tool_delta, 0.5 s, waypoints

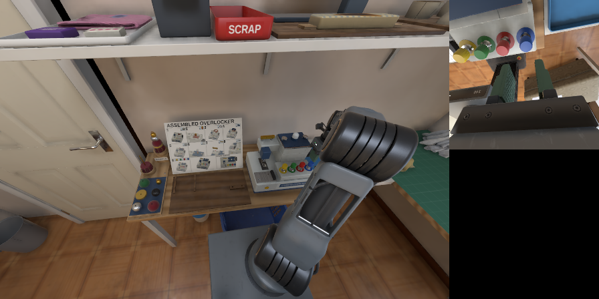R 415 510 431, 1 100 0, 99 -1 11, 34. Base. Camera 749, 0 73 68, 100 0 0

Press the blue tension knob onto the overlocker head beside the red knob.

R447476446500500500526 B500500500
